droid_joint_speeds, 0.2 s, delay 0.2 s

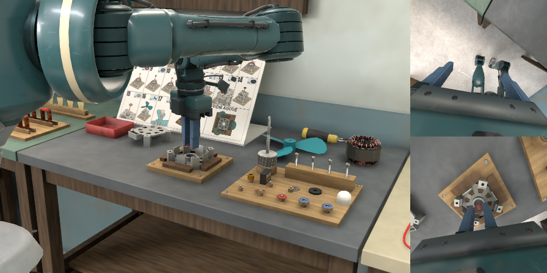R joints 89 52 -103 99 -93 76 -90, 466 -262 64, 0 -1 -100, -67 -74 1, 20. L joints 107 58 -87 131 -72 97 -105, 320 200 245, 0 0 -100, 0 -100 0, 110. Torso joints 381. Base. Camera -569 -489 435, 93 17 -32, 19 -98 1

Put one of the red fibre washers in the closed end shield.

[-0.01, 0.00, 0.00, -0.01, -0.01, -0.02, 0.00, 0.85, 0.00, 0.00, 0.00, 0.00, 0.00, 0.00, 0.00, 0.00, 0.000, 0.000, 0.000, 0.00]
